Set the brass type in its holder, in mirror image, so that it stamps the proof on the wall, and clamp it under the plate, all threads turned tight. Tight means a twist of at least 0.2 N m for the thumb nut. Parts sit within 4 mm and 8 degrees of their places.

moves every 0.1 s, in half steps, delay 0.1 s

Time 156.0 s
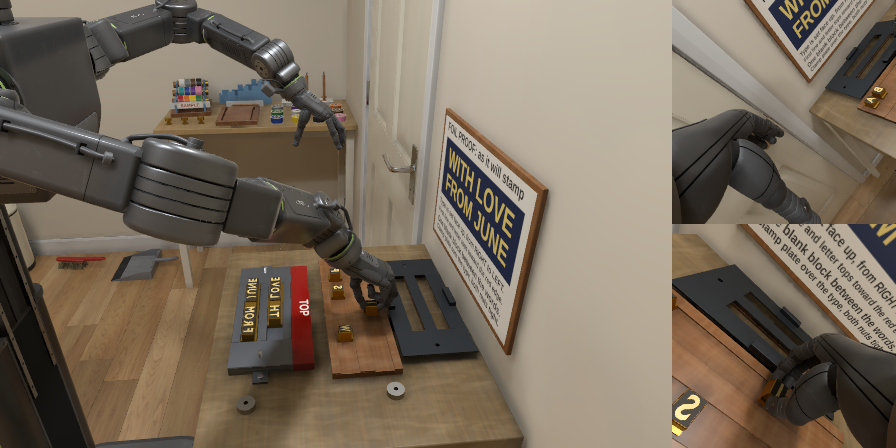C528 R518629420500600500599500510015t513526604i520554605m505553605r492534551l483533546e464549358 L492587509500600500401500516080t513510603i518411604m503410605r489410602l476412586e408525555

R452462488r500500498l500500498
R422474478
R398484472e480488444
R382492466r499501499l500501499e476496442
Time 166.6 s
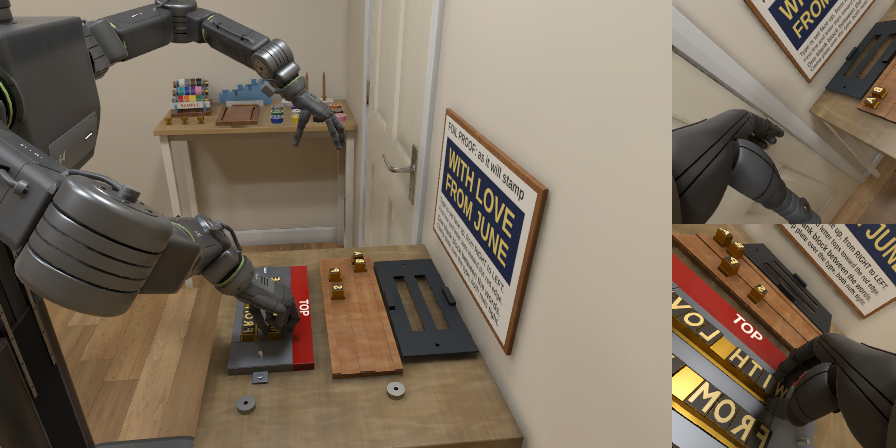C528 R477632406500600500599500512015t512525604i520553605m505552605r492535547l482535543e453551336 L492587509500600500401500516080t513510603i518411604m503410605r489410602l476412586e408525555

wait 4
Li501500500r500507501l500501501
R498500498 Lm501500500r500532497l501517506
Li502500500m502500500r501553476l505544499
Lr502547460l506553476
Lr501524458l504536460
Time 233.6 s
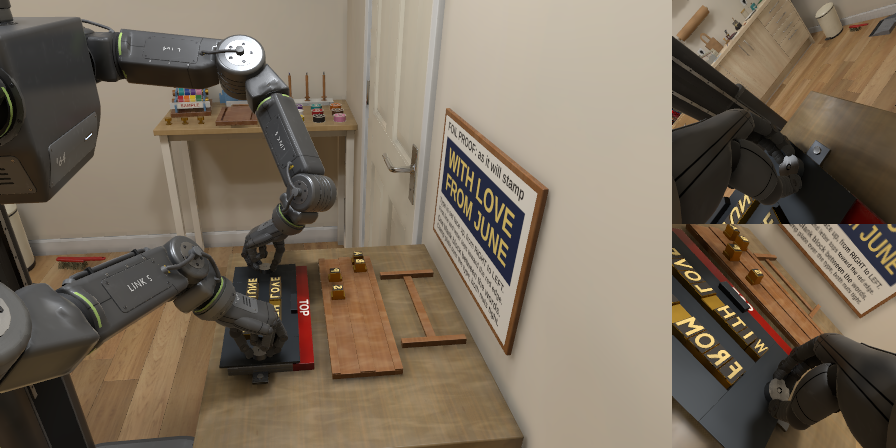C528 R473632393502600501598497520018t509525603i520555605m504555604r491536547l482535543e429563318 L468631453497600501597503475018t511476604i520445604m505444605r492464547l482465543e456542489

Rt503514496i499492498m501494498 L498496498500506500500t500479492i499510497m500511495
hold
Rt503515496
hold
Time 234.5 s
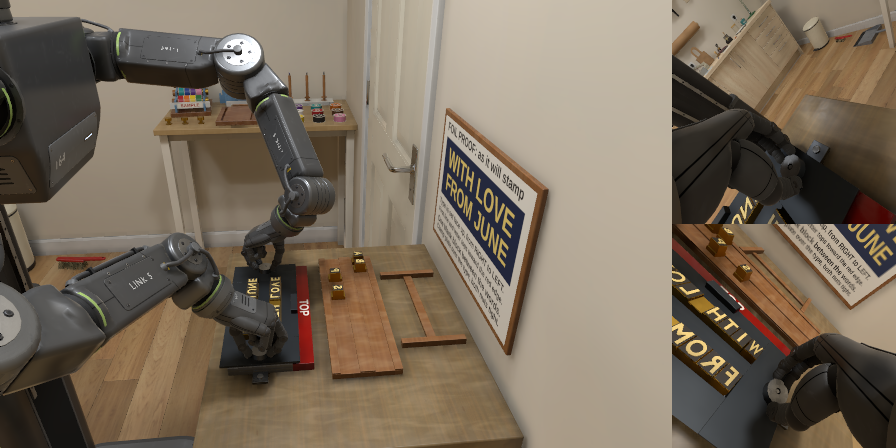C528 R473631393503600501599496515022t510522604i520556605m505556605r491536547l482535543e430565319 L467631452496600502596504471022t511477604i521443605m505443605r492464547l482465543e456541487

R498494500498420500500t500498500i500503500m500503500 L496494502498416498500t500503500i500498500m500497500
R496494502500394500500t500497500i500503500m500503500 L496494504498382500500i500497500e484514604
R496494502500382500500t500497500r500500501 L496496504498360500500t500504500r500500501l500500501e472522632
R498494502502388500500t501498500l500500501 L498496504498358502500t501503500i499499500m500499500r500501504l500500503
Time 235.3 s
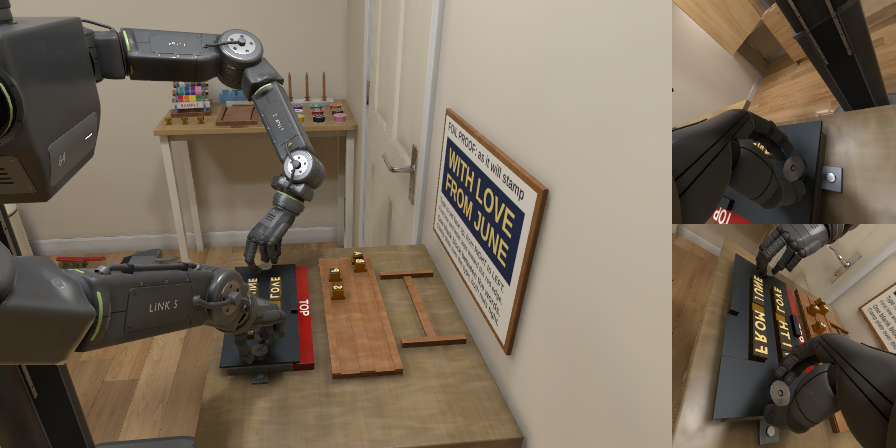C528 R472631393500600502540498592029t511518604i520560605m505560605r491536548l481535545e432549315 L467630452498600498564503577030t512482604i520439605m505439605r492466552l482466547e450542514

R504494500502416498500i500501500r500499503l500499502 L498498502498408500500r500500502l500500501
R500494504502400500500t501499501m500501500r501497504l501497503 L498498502498408500500r500500502l500500501
R498494506504390500500l501499503 L496498502498410500500r500500501
R498494506506400500500r500499503 L496498502498422500500
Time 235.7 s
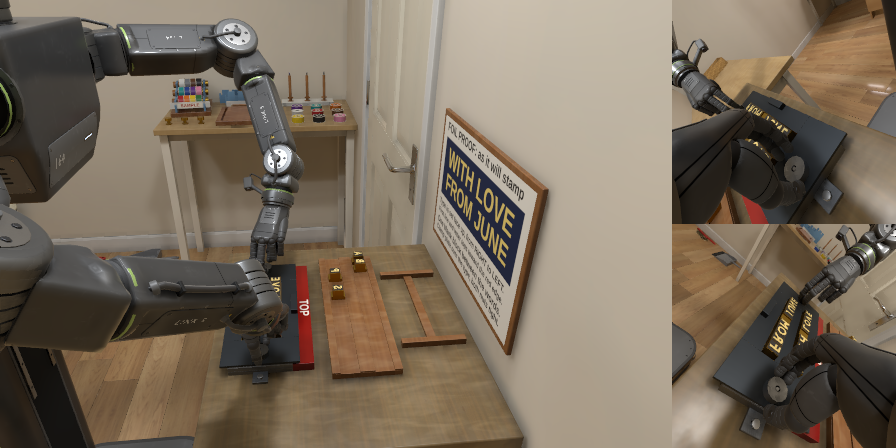C528 R473631392500600501493499600031t512518604i520561605m505561605r492534552l482533547e437547319 L467630452499600497517503599030t512482604i520439605m505439605r492466555l482467549e446538522

R498494506504416500500r500500502 L498498500498438500500l500500501
R496496504502430500500l500500501 L498498500500450500500
R498498502500438500500r500500501l500500501 L498498500500456500500
R498498500500434500500e542502546 L498498500500454498500e502486492
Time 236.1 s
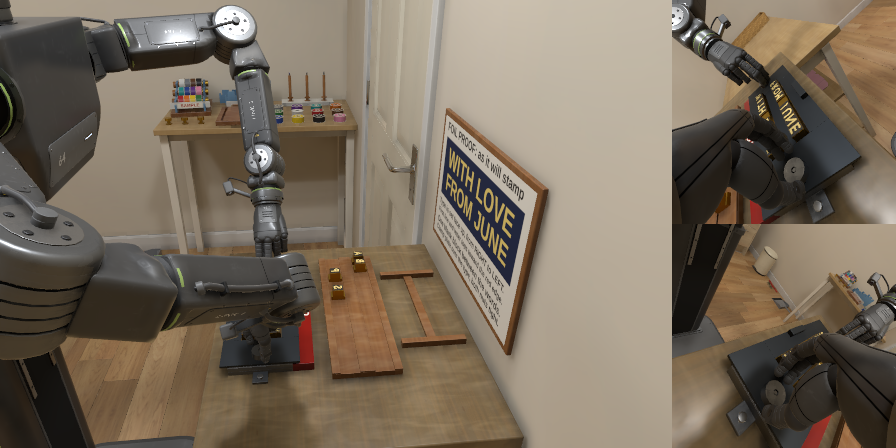C528 R473630393498600503449497586031t512517605i520561605m505561605r492533554l482533549e444551325 L467630452500600496481504598030t512482604i520439605m505439605r492466555l482467550e447531522

R498498500500410500500r500501501e558494566 L498498500500432498500
R498498502500380500500e578476596 L498500502500406500500e490532520
R498500504498360500500e588456622 L496504504502382500500e482576538
R500500504498350500500e586446636 L496506506502366502500t501500501e470622544
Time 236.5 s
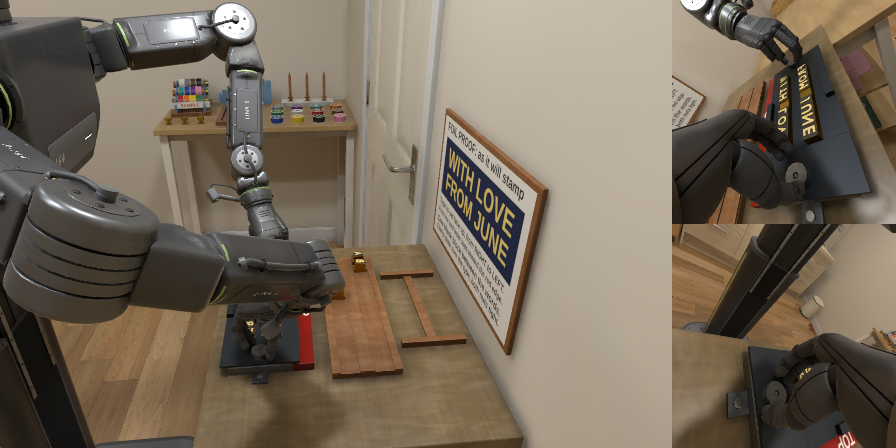C528 R473630393497600503413496549031t512517605i520561605m505561605r492534555l482533550e452550334 L468629451503600495445505583031t512482604i520439605m505439605r492466555l482467550e447530521

R502500502498346500500e572444638 L492508510502358504500
R502502498496356500500e554450626 L490510510502362504500
R502502496496398500500 L492506506502400500500e498590476
R500500494498442500500
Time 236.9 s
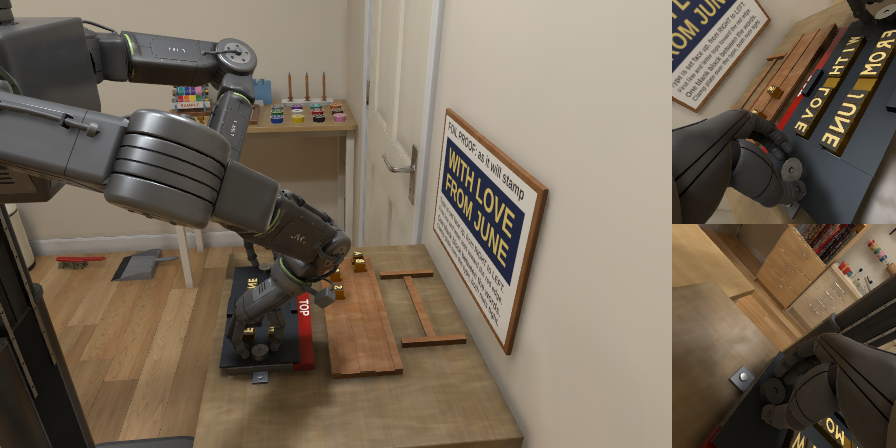C528 R473631393497600500405497470031t512517605i520561605m505561605r492534555l482533550e463542354 L468631452502600499403503523031t513483605i520439605m505439605r492466555l482467550e444548525

L498498498500476498500
hold
hold
hold
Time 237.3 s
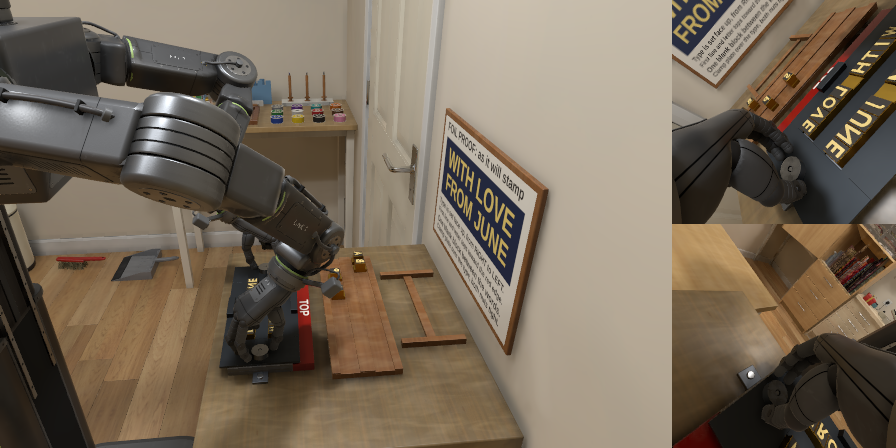C528 R473631393497600499411496455031t512517605i520561605m505561605r492534555l482533550e465540360 L467631452503600500400503507030t513482605i520439605m505439605r492466555l482467550e444554523

R498500502t500504500i500497500m500497500 L498500500t500496500i500502500m500503500
R498502502500502500500t500506500i500491500m500491500 L498502500500502500500t500494500i500508500m500509500
R498502500500506500500t500506500i500490500m500490500 L498502500500504500500t500494500i500510500m500505500
R498500500500508500500t500506500i500495500m500495500 L498502500500508500500t500499499i500504500m500505500
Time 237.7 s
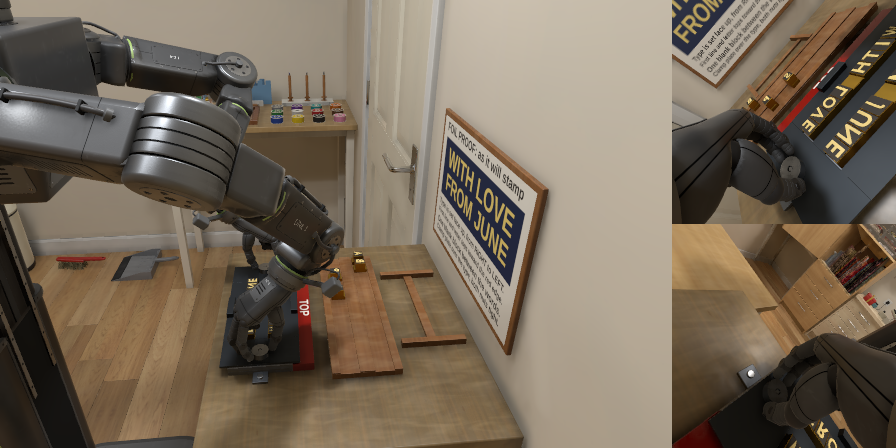C528 R473631393497600499411496455026t512520605i520558605m505558605r492534555l482533550e465540360 L467631452503600499400503507026t513480605i520442605m505442605r492466555l482467550e444554523

R498500500500512498500t500505499m500498499 L498500500500512498500t500498499m500501499
R500500500500516500500t502515496i498495498m500494497r500500498l500500499e500498500 L498500500500516500500t501488497i499503499m500505498r500500499l501500499
R500500500500528500500t503523491i498490496m499489495l500500498 L498500500500528500500t502479494i499508497m500509496r500500497l500500498
R498498500500542500500t503525490i498488495m499487494r500500497l501500498 L498498502500542500500l501500498
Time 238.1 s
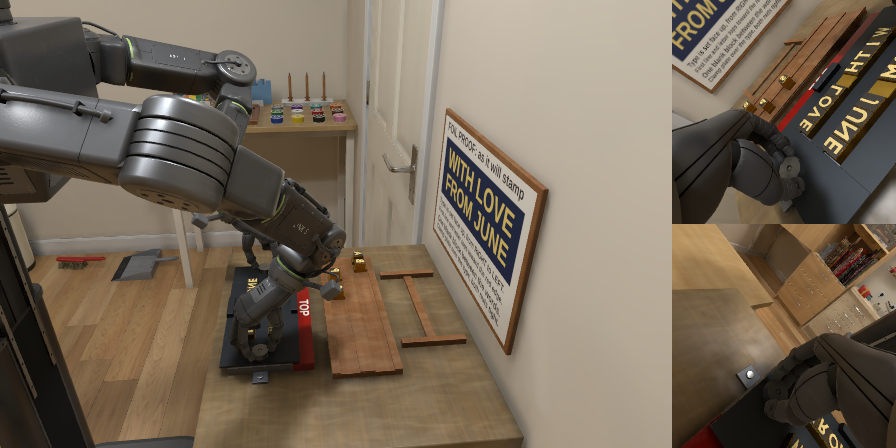C528 R473631393497600499408496462019t512523605i520555605m505556605r492534555l482533549e465540359 L467631452503600499401503514020t513479604i520446605m505445605r492466555l482467550e443554523

R498498500500576500500t503525490i498487495m499486494l501500498 L500498500500574500500t501480494i499509498m500509497l501500498e482464540
R496498500500608500500i498487496r500500498l501500498 L498500500500604500500t501478492i498510497m500509496r500500498l501500498e478454546
R496498500500634500500r500500498l500500498 L498498500500624500500t501475492i498511497m500510496r500500498
R496498500500644500500r500500498l500500498e440530384 L498498500498630498500t502474490i498511496r500500498l500500498
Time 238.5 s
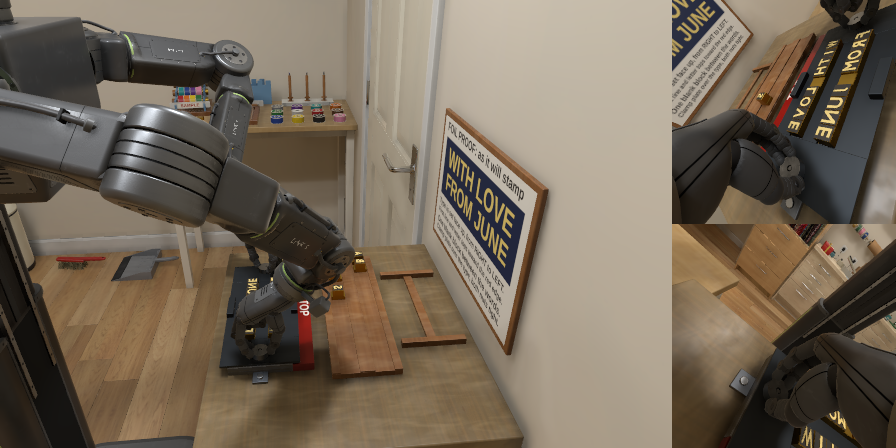C528 R473631393497600500400497504018t513524604i521554605m504554605r492534552l483533547e463541353 L467631452502600499415503553019t513478604i520446605m505446605r492466552l483467547e441549528

R496498498500648500500 L498498500498626498500m499511496r500500498l500500498
R498498498502650500500m501489496r500500498l500500498e414532378 L500496500496618498500r500500498
R498498498502648500500 L500496500498610500500e546428420
R498498498502644500500 L500496502500604500500r500499498l500499498
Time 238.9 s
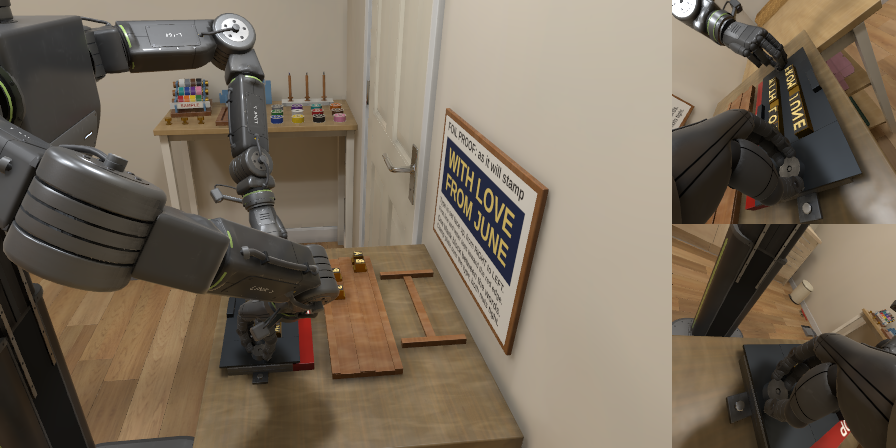C528 R473632393498600501427498568018t513523604i521553605m504553605r492534550l482533545e453544335 L467631452502600497461504592018t512478604i520447605m505447605r492467550l482467545e444535525

R498498498502634500500m500489495r499501498l500501499 L500498504504604502500i499509497m500507497e532478432
R498500498502624500500e444486446 L500498502504602502500e524506448
R498500500502606498500e460486464 L500498502504596502500e516528462
R496498502504588498500e470494474 L498498502502588500500t500474491i498511496m500509496r499499499l500499499e514538474
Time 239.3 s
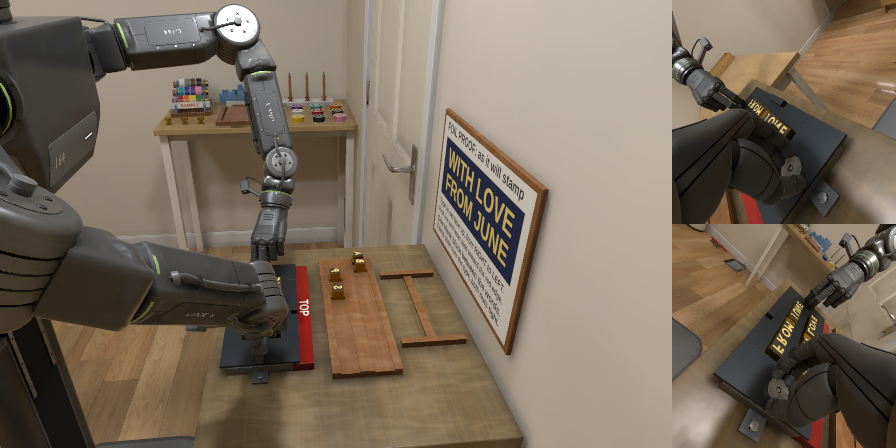C528 R473632393500600501502499600018t512525604i522554605m505555605r491535548l482534543e442543322 L467631452499600495524505597018t514478604i520446605m504448605r492466548l482466543e450530515

R494498504506574498500i496486495m499486494r500501499l500501499e462520474 L500498500502586500500e514544476
R492500506504576500500e472522482 L500498500502598500500e512558468
R494500504502588500500e436576470 L500498500502616500500e514566450
R498500502500602498500 L500498500502630500500
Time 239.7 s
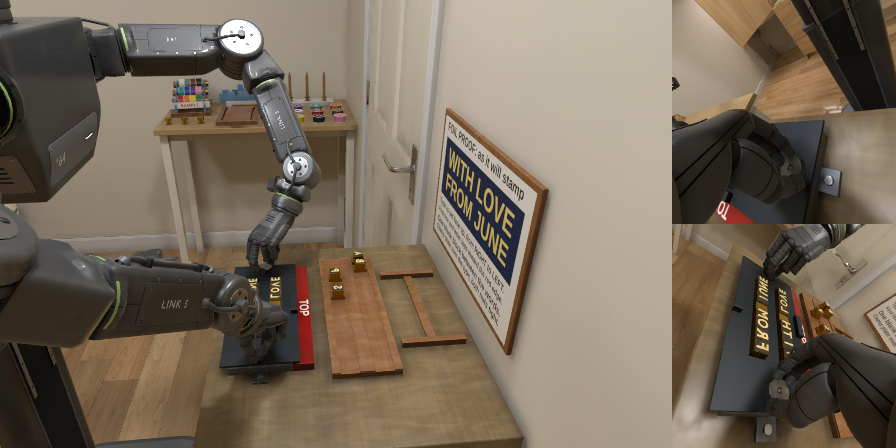C528 R473632393500600502544498590017t511524604i520554605m504555605r491535547l482535543e436544317 L467631452497600497569504572018t514477604i519446605m504447605r491465547l482465543e452537511

R500498500500616496500t507525491i498489496m501487495r500501500 L500498500502640500500
R502498498500628494500 L500498500500644500500t499476491i499513495r500499500
R502498498500632494500 L500498500500640500500e518494382
R500496500502602494500 L500496500500606500500
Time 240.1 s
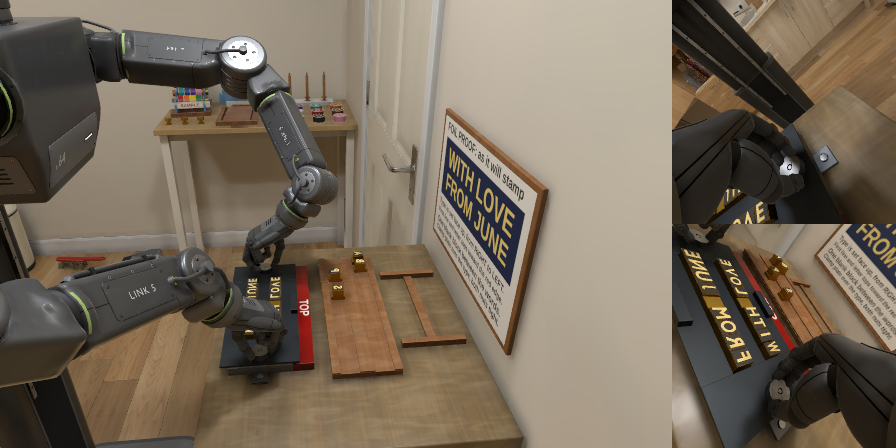C528 R473632393501600501588499547018t510524604i520554605m505555605r492536547l482535543e428557315 L467631453496600500600504505018t513477604i520445605m504446605r491465547l482465543e455544498

R500496500500562494500t507524491i497487496
L500496500502528500500t500479492i498512496
R498498502t504519494i498489497m500491497 Lt500482494i498510497m501510496
Rt502518495 Lt500479493i498512496m501511495
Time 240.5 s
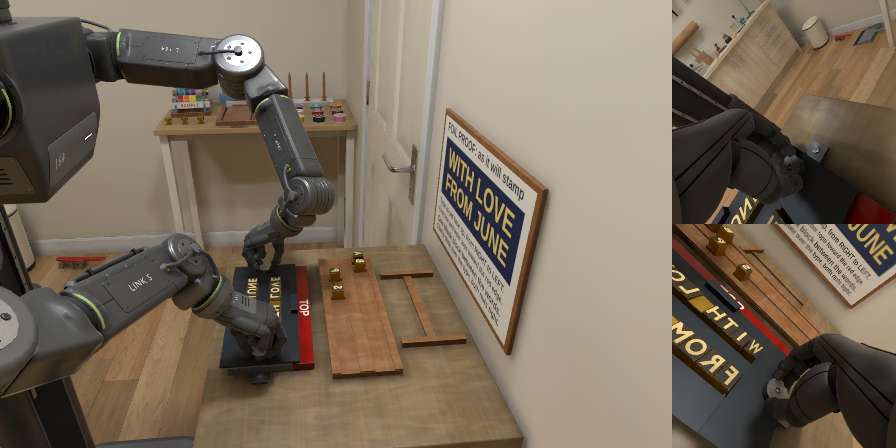C528 R473632393503600501599496514018t515524604i520554605m505554605r492536547l482535543e429565319 L467631453496600501595504469018t512476604i520445605m504446605r491464547l482465543e456542487

L498498500t501477492i498513496m500512495
R498498504500500500500t500515495i498492497m500493497 Lt501481494i498511497m500510496
R498498504500498500500t500506498i499497499m500497499 L498496500500498500500t500493498i499504499m500504498
R498496502500496500500t500499500i500501500m500501500 L498496500498494500500t500501500i500499500m500499500
R498496502500488500500m500501500 L498494500498488500500t500501500i500499500
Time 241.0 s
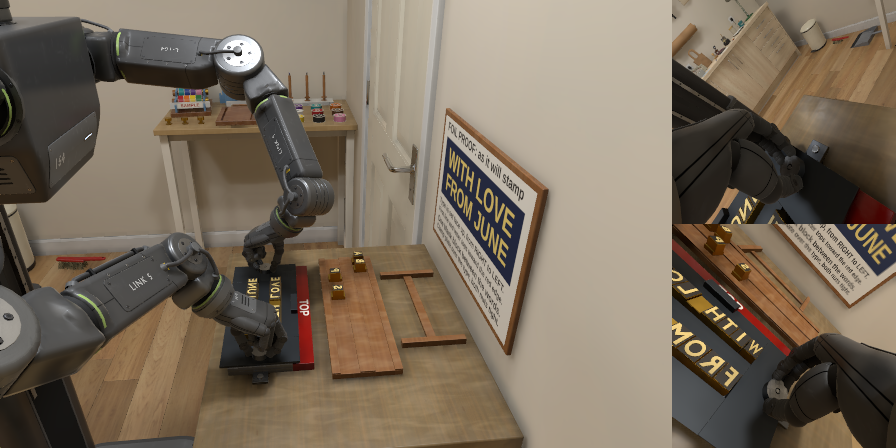C528 R473631393504600500599496513019t514523605i520554605m505555605r492536547l482535543e429565319 L467631453496600502595504468019t512477604i520445605m505445606r491464547l482465543e456542487

R498494502500476500500t501499500i500502500m500502500 L498494502500476500500t500502500i500498500m500499500
R498494502500444500500t501499500i500503500m500502500e490460476 L496492502500440498500t500502500i500498500m500498500e500496538
R496494500500410500500t500495500i500505500m500505500r500500501l500500501 L496494502500402498500t500505500i500495500m500495500r500500501l500500501e492498572
R496494500500390502500t499496500i500505500r500498503l500499503 L496494502500372500500t501504500i500496500l500501503e480520614
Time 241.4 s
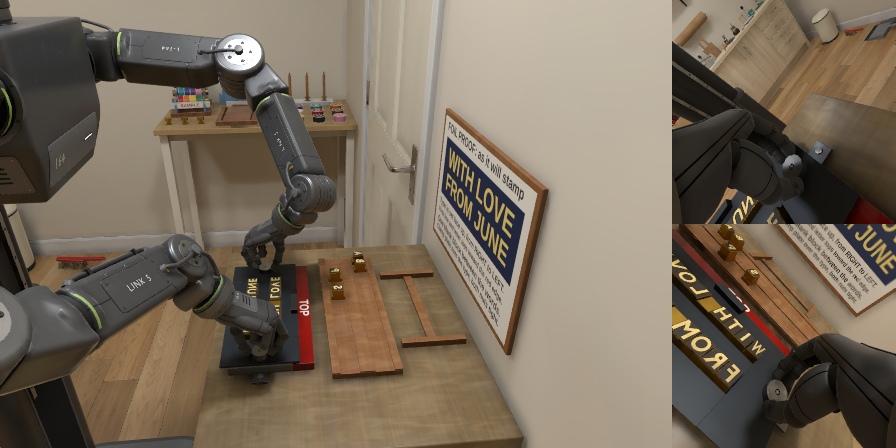C528 R473631393503600501597497526024t515520605i520557605m505557606r492536547l482535543e429563318 L467631452496600501598504481023t512479604i520442605m505443606r491464547l482465543e456541489

R496494500502384500500t498497500r500497504l501497503 L498496504498358500500i499498500r500502505
R500492502504392498500r500499504l500499503 L498496506498360502500m500500499r500501503l500501503
R502492502504402498500t499500500r500500502 L498498504498370500500r500503504
R504492500504412498500r500500502l500500502 L498498502498382502500r500502503l501502503
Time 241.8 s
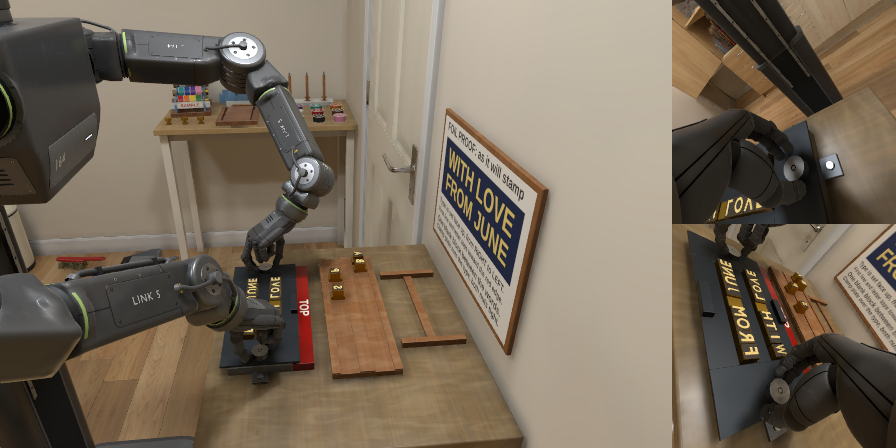C528 R472631393500600501564499577032t513517605i521561605m505561606r492534551l482533546e429553314 L467630452498600499586503550031t512482604i520439605m505438606r492466551l482466546e453543508

R508494496502420498500 L496498500498394500500r500501503
R508494498502422498500r500500502 L498498500498404500500l501501502
R504496500502410498500r500500502l500500501 L496498500498406500500l500500502
R498494504504396500500l500500501 L496498500498404500500r500499501
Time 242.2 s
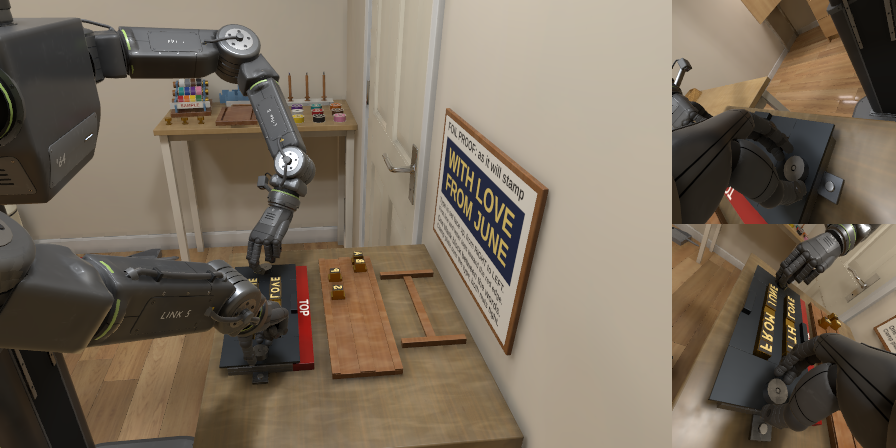C528 R473631392500600502522498597032t513517605i520561605m505561606r492534553l482533548e436546317 L467630452499600498542503591031t512483604i520439605m505439605r492467554l482468548e448540520

R496494506504396500500r500500502l501500501 L496498502498414500500
R498494506506406500500l501500501 L498498502498428500500
R498494504504418500500l501500501 L498498502498440500500
R498496502502424500500l500500501e544510546 L498496500498446500500
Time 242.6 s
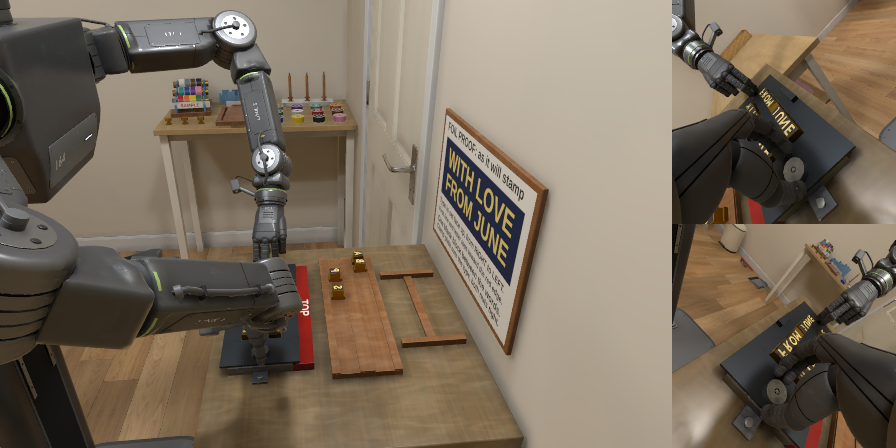C528 R473630393499600503469497595032t513517605i520561605m505561606r492534555l482533549e441550323 L467630452500600497495503600031t513483604i520439605m505439605r492466555l482467550e446533523

R498498502500410500500l500500501 L498498498498432498500e506484486
R498498502500386500500e570498582 L498498500500412498500e500506504
R498500504500366500500e584482608 L498502504502390500500e486546528
R500500504498356500500e588458626 L496506508504374502500e476596544
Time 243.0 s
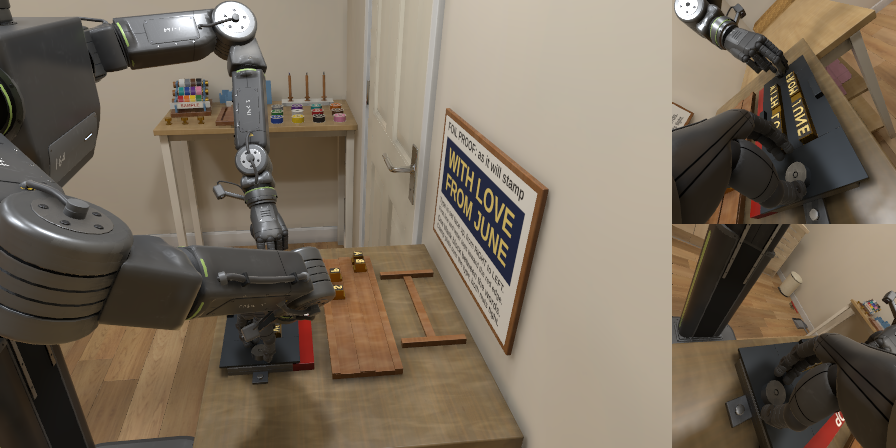C528 R473630393498600503433496575032t513517605i520561605m505561606r492534555l482533550e449551331 L467629451501600494465506594031t513483604i520439605m505439605r492466555l482467550e447529521

R500500504498352500500e584442636 L494508510504364504500e472630534
R502502500498352498500e570438636 L492510512504358504500e484634502
R502500496498382500500 L492508510502386502500t501499500
R502500494496426500500 L494504504502428500500
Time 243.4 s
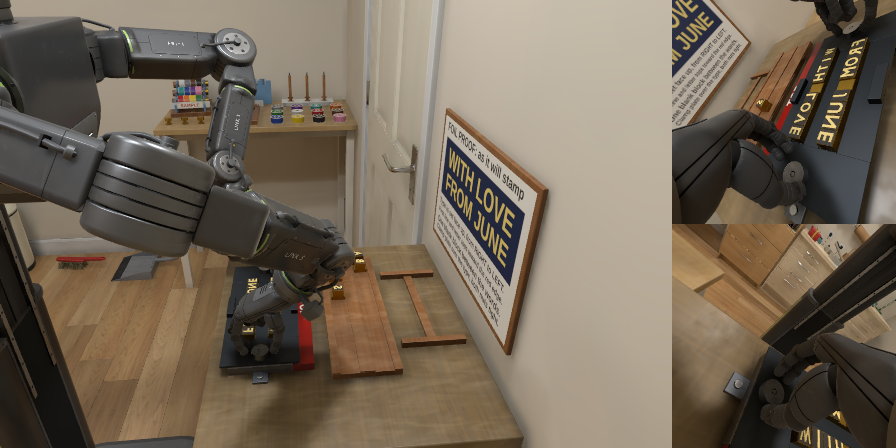C528 R473631394497600501400497496032t513517605i520561605m505561606r492534556l482533550e462544350 L468631452503600498409504541031t512483604i520439605m505439605r492466555l482467550e444545525

hold
hold
L498498498500496498500
hold
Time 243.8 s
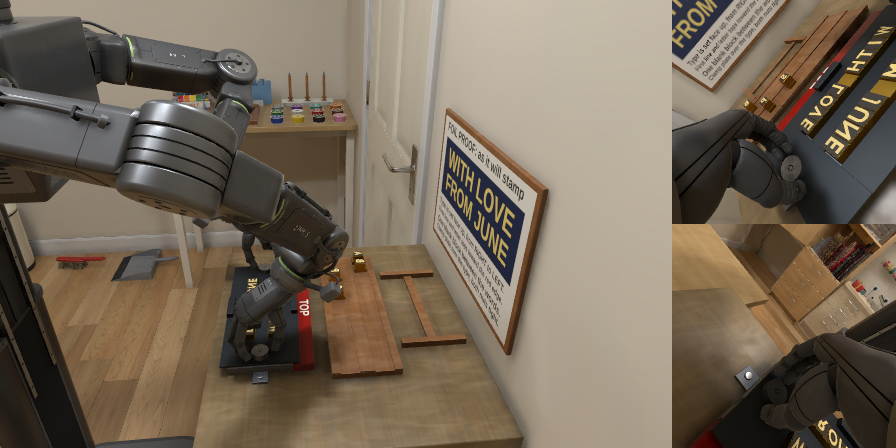C528 R473631393496600499407496464032t513517605i520561605m505561606r492534556l482533550e465541358 L467631453503600500401503512031t513482604i520439605m505439605r492466555l482467550e444553523

hold
Rt499502500i499498500m500498500 Lt500499500i500502500
R496500500500502500500t499508500i499493500m500494500 L498500500500502500500t500494500i500505500m500506500
R496500500500506500500t500506500i500489500 L498500500500504500500t500490500i500505500m500510500
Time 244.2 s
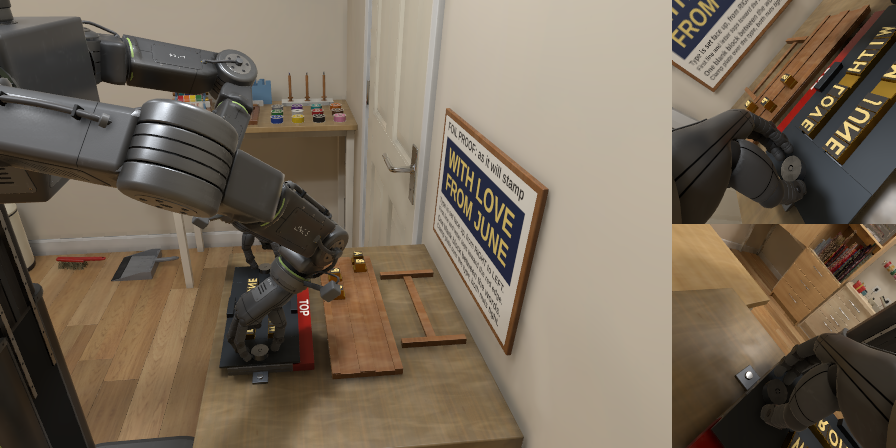C528 R473631393496600498407496464032t513517605i520561605m505561606r492534556l482533550e465541358 L467631453503600500401503511030t513482604i520439605m505439605r492466555l482467550e444553523

R496500500500508500500t500506500i500495500m500494500 L498500500500508500500t500496500i500506500m500504500
R498500500500512500500t500500499m500494500 L500500500500512500500t500501500i500506500m500505500
R498500500502516500500t501511497i499496498m500496498r500500499 L500500500500516500500t500498499i500501499m500502499
R498500500500526500500t502520494i499490497m500492496r500500497l500500498 L498500500500526500500t501487497i500504499m500506498r500500499l500500499
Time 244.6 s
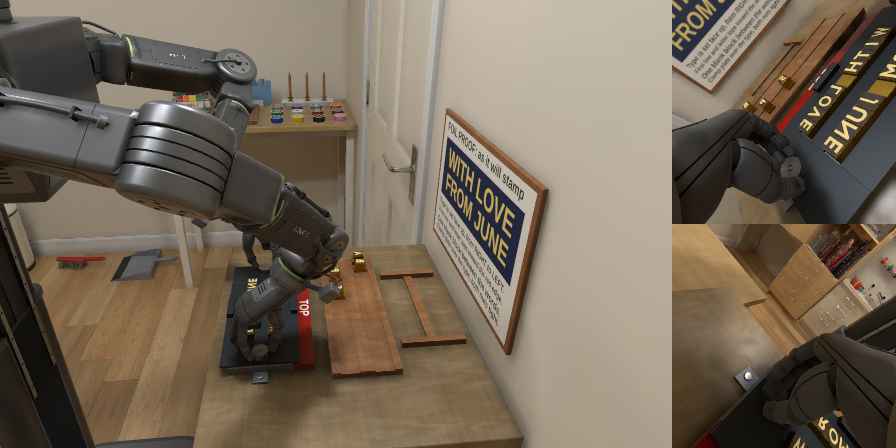C528 R473631393496600498405496468022t512521605i520555606m505555606r492534556l482533550e465541358 L467631452503600499401503515022t513479605i520445606m505445606r492466555l482467550e444553523

R498500500500542498500t502521494l501500498e494504480 L498500500500542500500t501477493i499507497m500509496r500500498l501500498
R498498500500574498500t502519494 L498500500500574500500t502472490i499511496m500511495e482468538
R496498500500606498500i498491497m499491496r500500498l501500498 L498500502500604500500m499512495r500500498l501499498e476460546
R496500500502630500500t503519494r500500498e456516406 L498498502498622500500t501474490m499512495r500500498l501500498
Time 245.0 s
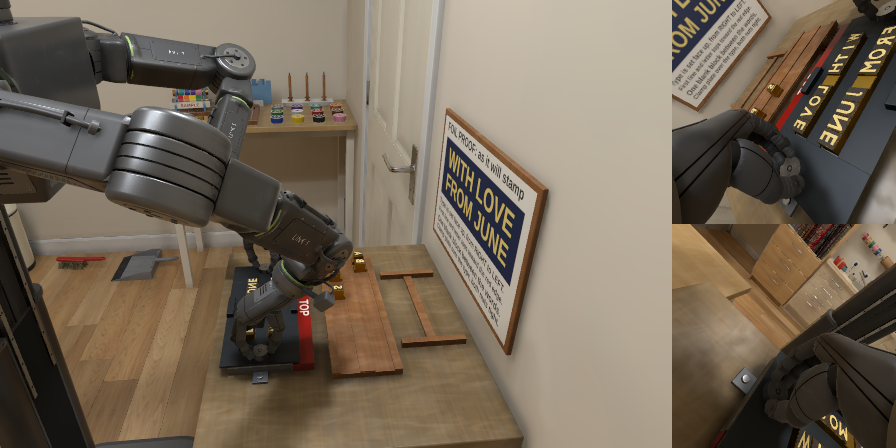C528 R473631393497600499402496483019t512523604i521553605m506555605r492534553l482533548e463542354 L467631452503600499405503530019t514478604i520447605m505446605r492466554l482467549e442550527

R496500500502640500500t503520493r500500498l500500498e438530388 L498498502498628498500r500500498
R498498500502644502500t503523492i498490497m499490496r500500498l500500498 L500496502496622498500r500500498l500500498
R498498498502644502500t503526491i498489497r500500498 L502496500498616498500i498509497r500500498l500500498
R498498498502642500500t503527490i498489496m499490496r500500498l500500498 L502496500498608500500e546430418
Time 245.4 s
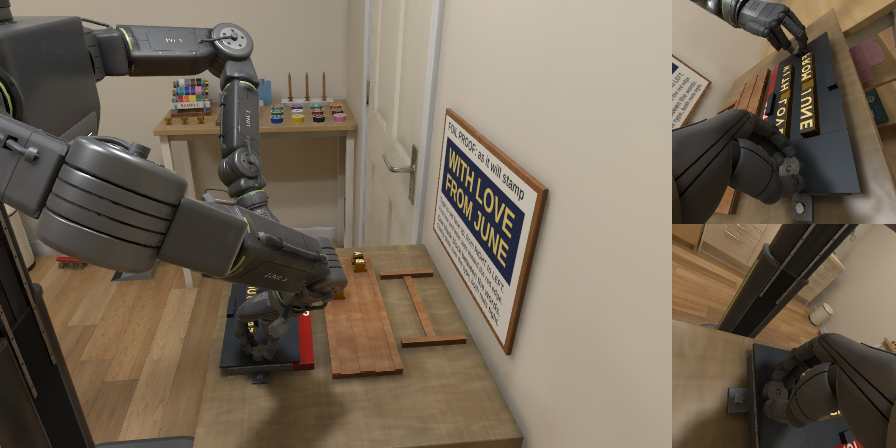C528 R473631393498600501419497558018t513522604i520553605m505554605r492534551l482533546e455544337 L467632452502600497449503586017t514477604i520448604m505447605r492467551l483467546e443538528

R498498500502638500500t503526490r500501498e426496418 L502496502500604500500r500500498l500500498e538460426
R498500500502630500500m500489495l500501499e434494434 L500498504502602502500
R500500500502620500500e448490452 L500498504504602502500e522512452
R500500500502600498500e472480472 L500498502504594500500e518526466
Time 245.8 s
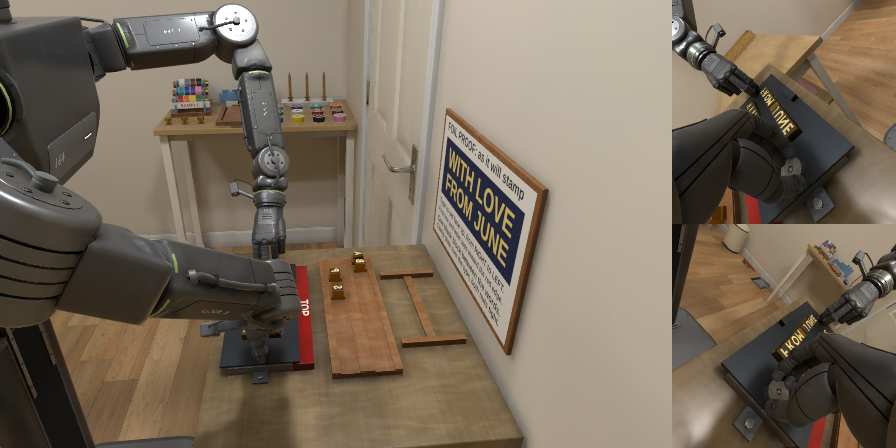C528 R473632393499600502473498596018t512523604i520553605m504554605r492534549l482533544e443544323 L467631452501600495498505600018t515478605i520448604m505448605r492467549l482467544e449530517

R498498502504580498500t503524491i497487496m500487495r499501499l500501499e484482484 L500498502502584500500t498474490m500510495r500499499l500499499e514534474
R496498504506564500500 L502498502502578500500e512540478
R494500506504566500500e480514486 L502498500502588500500e510552474
R496500504502578500500e434580468 L502498498502606500500e512566460
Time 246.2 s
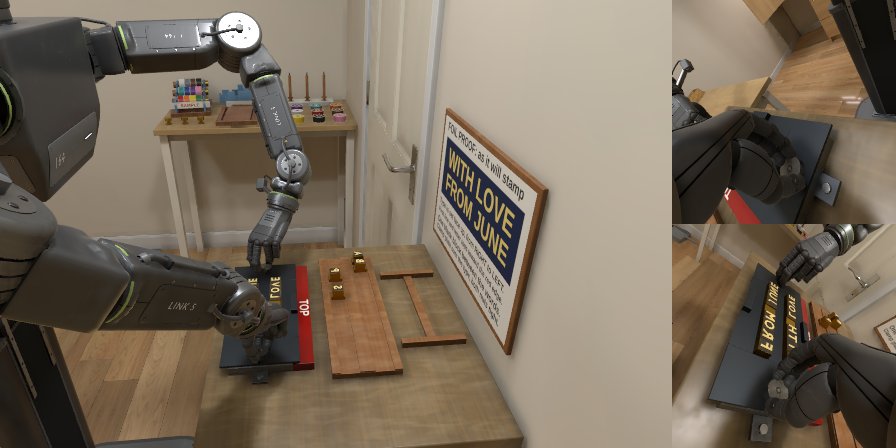C528 R473632393501600502531498595018t513524604i520554605m506555605r491535548l482535543e438542319 L467631453498600496551504586018t514477604i520447605m505446605r492466548l482466543e451534512

R498500502500596498500 L502498500502624498500m500512495r499499499l500499500
R502498496500612498500t506525490i499491496m499488495r500501499 L500498500500636498500
R504498494498626496500i499493497 L500498498500642500500
R504498494500632494500e500576528 L500498498502644500500e520500380
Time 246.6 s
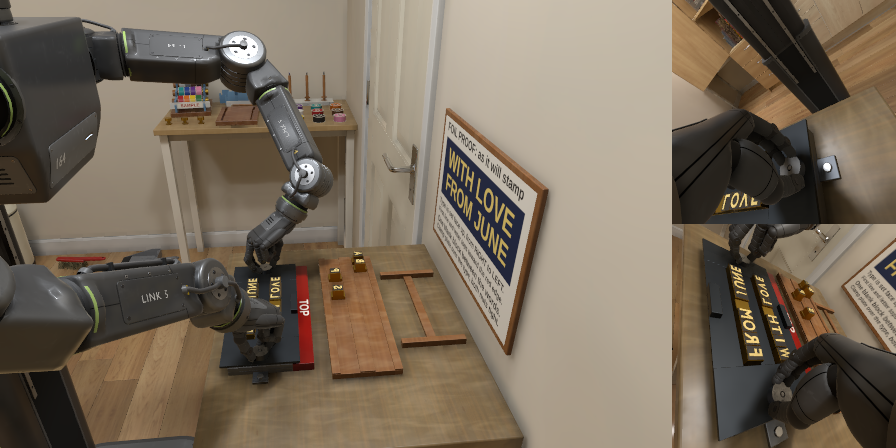C528 R472632394500600502570499572017t509524604i519551605m506556605r491536547l482535543e430553315 L467631453497600498592503539018t514477604i520447605m505446605r491465547l482465543e454542504

R504496496500612494500 L500496498502618500500e514484396
R502496498500574494500t504523491i498488496m499486494 L500496498502576500500
hold
hold
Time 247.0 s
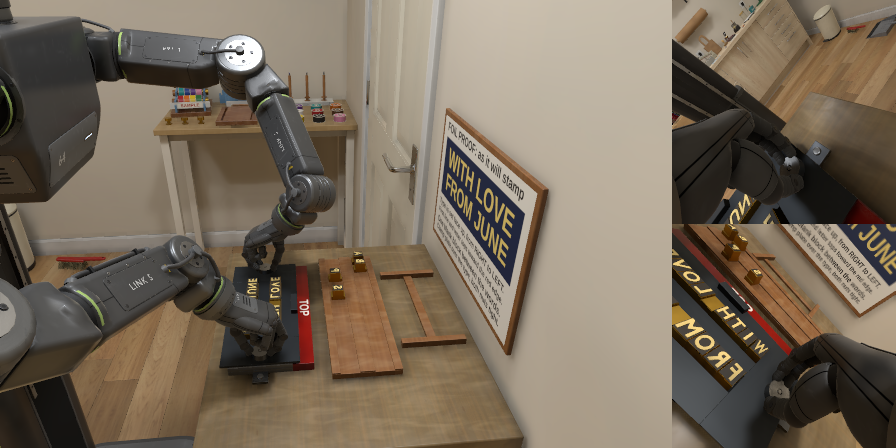C528 R473632393503600501598497519017t515524604i520553605m506555605r491536547l482535543e430563319 L467631453497600501597504474018t513477604i520447605m505446605r491465547l482465543e456542489

hold
R498498498500500500500t500523491m499488495
hold
Li498510497m499514494r500499500
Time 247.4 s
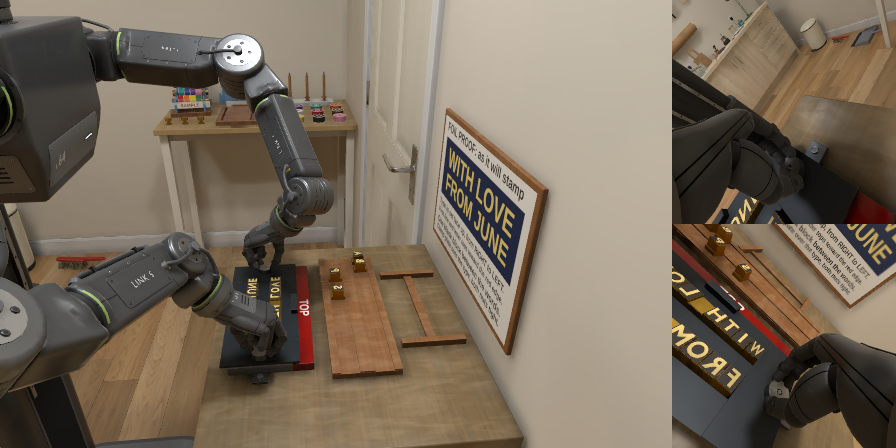C528 R473632393504600501599496513017t516524604i520553605m505555605r491536547l482535543e430564320 L467631453496600501595504468018t513477604i520447605m505445606r491465547l482465543e456541487

Rt499522492i498488496 Lt500477492m499513494
R498496498t499511497i499494498m500494498 L498496498500498500500t500489497i499505499m500507498
R498496498498496500500t501500500i501500500m501500500 L498496498500496500500t500501500i501500500m501500500r500501500
R498494498498490500500t500499500i500501500m500501500 L498494498500490500500i500499500m501499500
R498494498500480500500t500499500i500502500m500502500 L498494498500482500500t500502500i500499500m500499500
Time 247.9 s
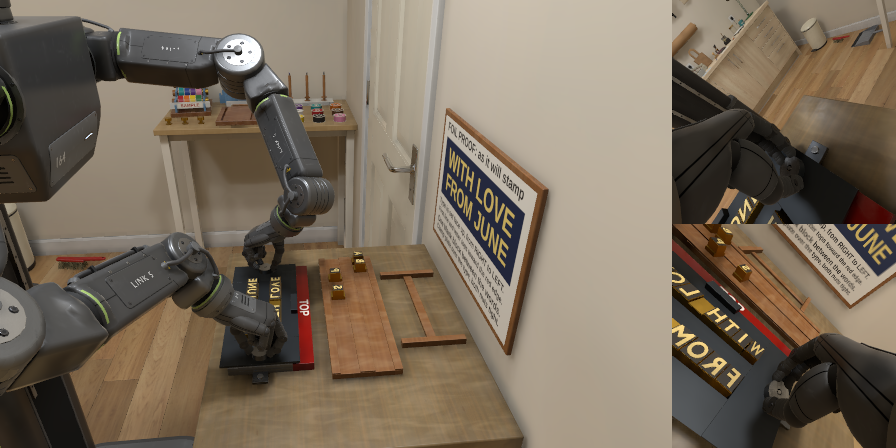C528 R473632393504600501599496513019t516523604i520554605m505555605r491536547l482535543e430564319 L467631453496600501595504469019t513477604i520446605m505445606r491464547l482465543e456541487

R498494500500454500500t499499500i499502500m500502500 L498494500500452500500t500502500i499498500m500499500
R498494500500418502500t499497500i500503500m500503500 L496494502500412498500t500503500i500497500m500497500
R498494502498392502500t498495500i500505500m500504500r500500501l500499502 L496494504500378498500t500504500i500494499m500495499r500500502l500500502e482514610
R498494502500380500500t497495500i500505500r500498505l500499504 L498496504498358500500i500495500m500496499r500501505l500501503e470520634
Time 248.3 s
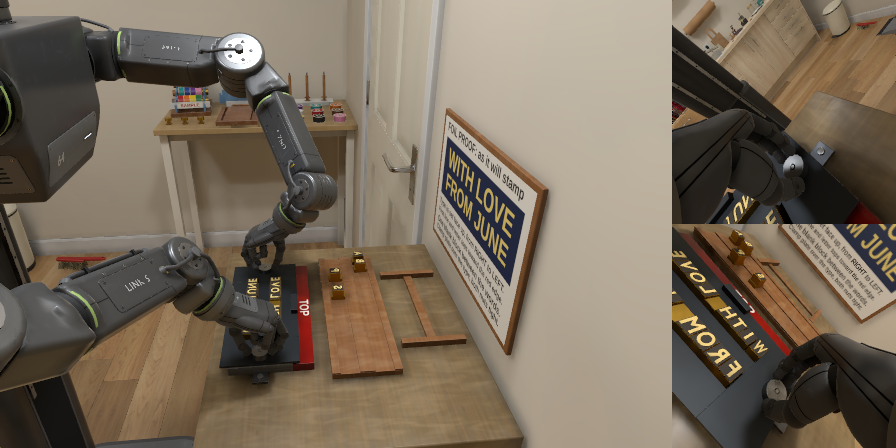C528 R473631393503600501594497534024t516521604i520557605m505558605r491536547l482535543e428560317 L467630452497600501600504491024t513480604i520443605m505442606r491465547l482465543e456541491

R498494502502388498500t498498500r500499504l500499503 L498496504498360502500i500498500m500498499r500500504l501502505
R500492502506402498500i500501500r500498506 L498496504498374502500r500500502
R504492500504416498500l501499503 L498496502498386500500r500500502l500500502
R508494496502422498500t499500500i500499500r500499504e546456522 L498498500498398500500l500500501
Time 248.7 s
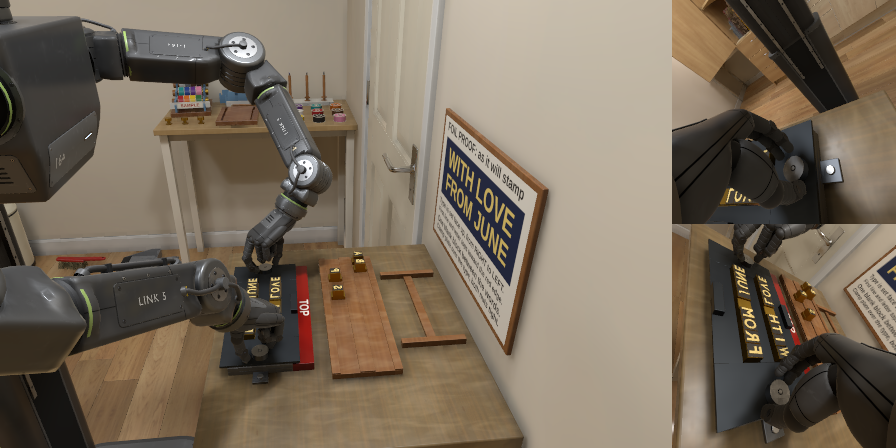C528 R472631393500600501556499583032t513517604i520562605m505561605r491535551l481534546e430550315 L467630453497600499579503561031t513482604i520439605m505439605r491466552l482467547e452543510

R508494496502424496500e530488518 L496498500498406500500l500500501
R504496500502420498500l500500502e522514518 L496498502498412500500r500500502l500500501
R498494504504402500500 L496498502498410500500l500500501
R498494506504388500500 L496498502498408500500r500500502
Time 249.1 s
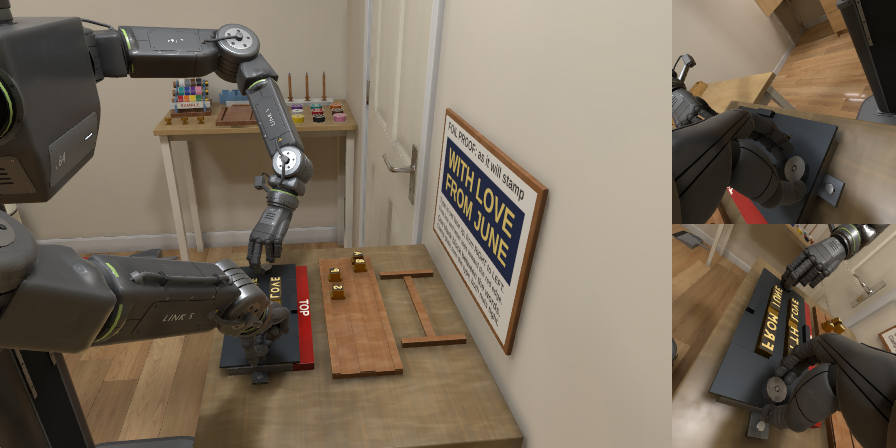C528 R473631392500600501516499599031t513517604i520561605m505561605r491534555l482533549e436546318 L467630452499600497537503593031t513483604i520439605m505439605r491466553l482467549e447539521

R498494506504394502500 L498498502498418500500l501500501
R498494506504410502500 L498498502498432500500
R498496504502426500500 L498498500498446500500
R498496502502432500500e540506542 L498498500498452498500
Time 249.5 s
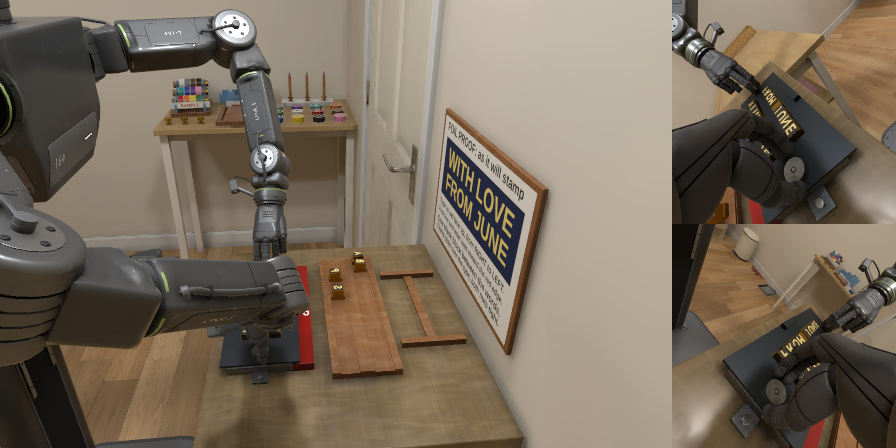C528 R473630393498600502461497592031t513517604i520561605m505561605r491534555l482533550e442551324 L467630452500600496491504600031t513483604i520439605m505439605r491466555l482467550e446533523

R496498502500428500500e548500552 L498498500500448498500e504484490
R498498502500402500500e562494572 L498498500500426498500e500502502
R498498502500376500500e578474598 L498500502502400500500e488536520
R500500504500356500500e590452626 L496504504502378502500e476584542
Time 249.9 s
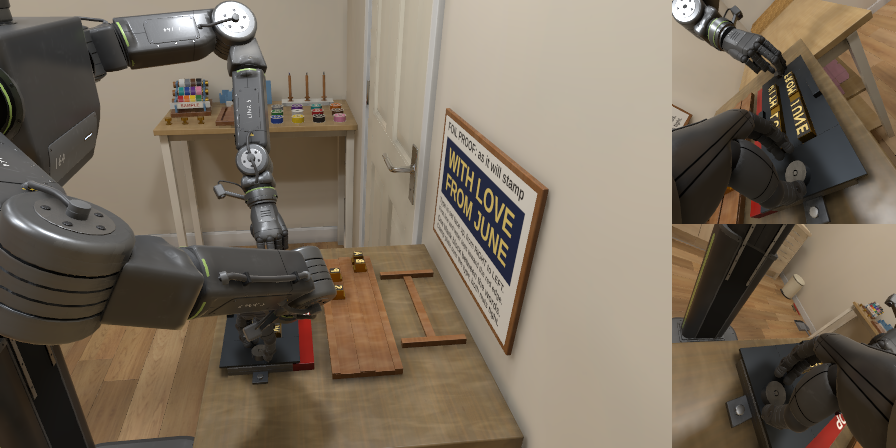C528 R473630393498600503427496568031t513517604i520561605m505561605r491534555l482533550e449551331 L468630451502600495461506592031t513483604i520439605m505439605r491466555l482467550e447529521

R500500502498348500500e586434642 L496506508502364502500e468632544
R502500500498346498500e570436640 L492508510504356504500e472654518
R502500498496358498500e550446622 L492508512504364504500e490628482
R502500496496400500500 L492506508502404502500e502578470
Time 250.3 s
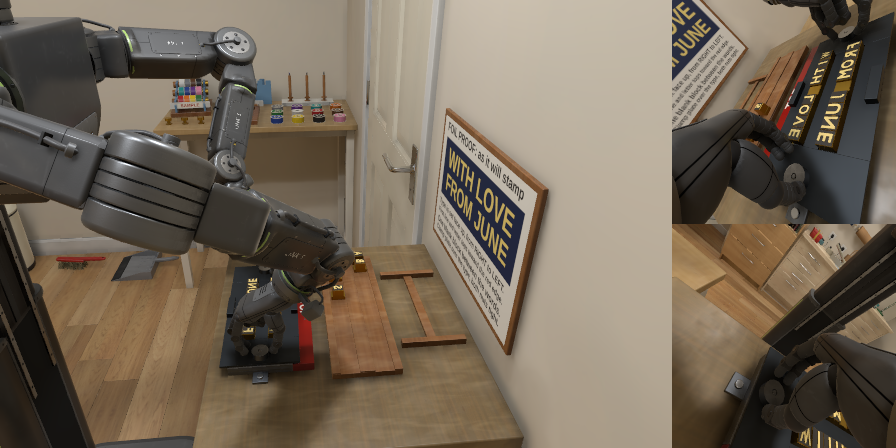C528 R473631393497600502400497504031t513517604i520561605m505561605r491534555l482533550e462543351 L468630451504600496416505554031t512483604i520439605m505439605r491466555l482467550e443545526

L494502502500446498500
L498500498
L500498498500492498500
L500498498
